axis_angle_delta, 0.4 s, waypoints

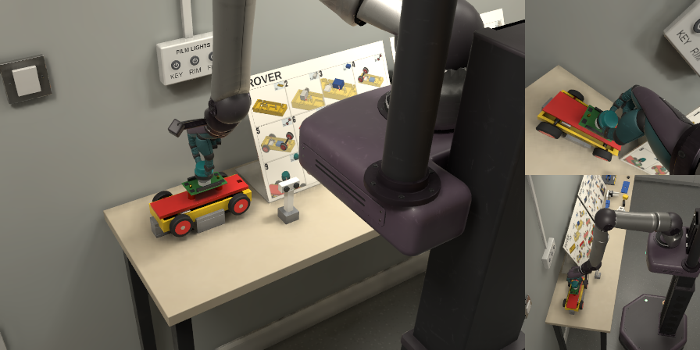R 539 148 143, 3 -1 -100, 100 -1 3, 19, tips 15 24 124, 15 69 125, 6 45 63, -10 43 56, -22 41 51. Base. Camera -474 589 884, 71 -41 -57, -51 -86 -1

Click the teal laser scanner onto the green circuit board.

position: 0.0 0.0 -0.9; gripper: 0.4; thumb: 0.1 1.4 -0.3; index: 0.2 -1.4 -0.3; middle: 0.0 0.0 0.0; ring: 0.0 0.0 0.0; little: 0.1 -0.1 0.1
base: 0.0 0.0 0.0
